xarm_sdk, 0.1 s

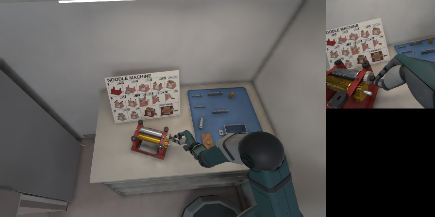R 588 0 108, 57 52 -63, 61 -79 -9, 0, tips 15 38 124, 17 52 125, 6 43 74. Base. Camera 321 265 1012, 43 -30 -85, -57 -82 0
arm.set_servo_cartesian([588.2, 0.2, 108.4, -171.6, -50.3, 31.4])
arm.set_gripper_position(0)
arm.move_thumb(15.1, 37.7, 124.4)
arm.move_index(16.5, 51.8, 125.4)
arm.move_middle(6.0, 43.5, 74.2)
base.move(0.0, 0.0, 0.0)

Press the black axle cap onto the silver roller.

arm.set_servo_cartesian([588.8, 1.0, 108.4, -171.5, -50.3, 31.4])
arm.move_thumb(15.1, 42.1, 124.4)
arm.move_index(16.1, 50.9, 125.1)
arm.move_middle(5.8, 43.7, 74.2)
base.move(0.1, 0.0, 0.0)
